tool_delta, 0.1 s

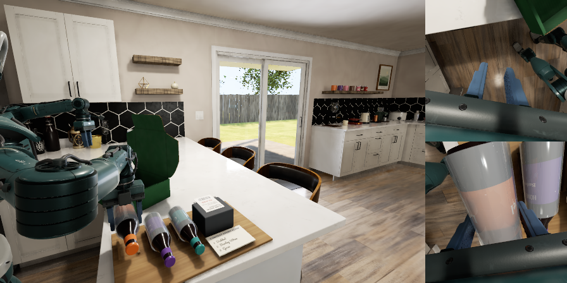R -266 357 536, 0 100 -2, 88 1 48, 64. L -660 213 1015, 7 100 -5, 6 -6 -100, 28. Base. Camera 466, 0 20 98, 100 1 0

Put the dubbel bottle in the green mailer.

R539517475500500492490 L500500500 B500500500
